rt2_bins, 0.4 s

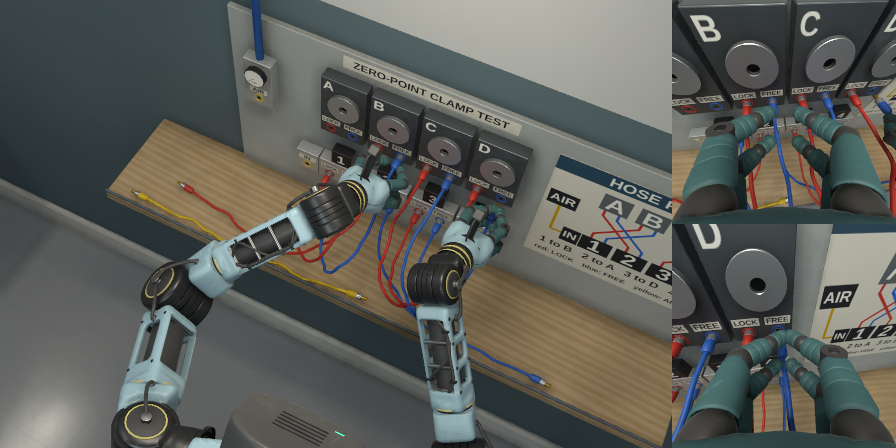R 688 -68 294, 93 -14 -35, -15 -99 0, 0, tips 19 -2 131, 19 7 133, -19 8 133, -19 -9 132. L 670 124 324, 84 -13 -53, -15 -99 0, 17, tips 19 17 131, 19 -16 131, -19 -17 131, -19 17 131. Base. Camera -162 -157 1559, 48 22 -85, 44 -90 2

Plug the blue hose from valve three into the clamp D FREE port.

0 135 127 128 128 125 128 255 128 128 128 128 128 128 128 128 128 128 128 128 128 128 128 128 128 128 216 128 128 128 128 128 128 128 128 128 128 128 128 128 128 128
